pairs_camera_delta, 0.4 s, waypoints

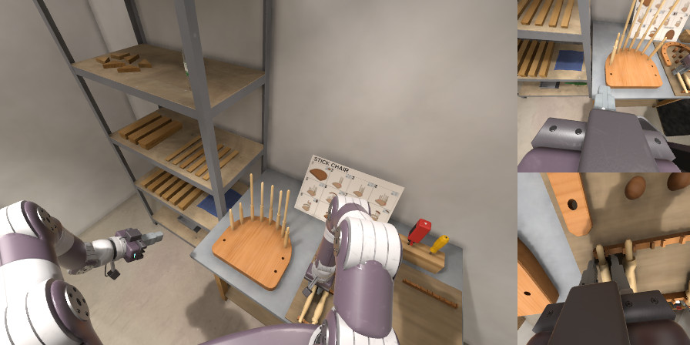R 223 454 918, 0 73 69, 84 37 -39, 28. L -341 218 788, 53 -1 85, 75 48 -46, 0. Base. Camera 1774, 0 -73 -69

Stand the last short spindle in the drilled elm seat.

R: position x=+0 y=+4 z=+4 rotation rx=+0.2 ry=+0.0 rz=-0.1 | L: position x=+0 y=+0 z=+0 grip=+1 | base forward=+0 left=+0 turn_left=+0.0
